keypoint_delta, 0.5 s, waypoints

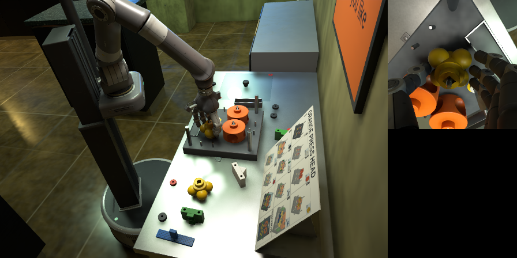R -37 774 955, -1 100 0, -48 0 87, 73, tips 0 -53 176, 30 48 178, 0 43 178, -30 48 178. Base. Camera 863, -9 63 77, 99 14 0

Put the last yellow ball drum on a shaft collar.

R495428471504499469498499533t500489500i500514500m500519500r500514500 B500500500
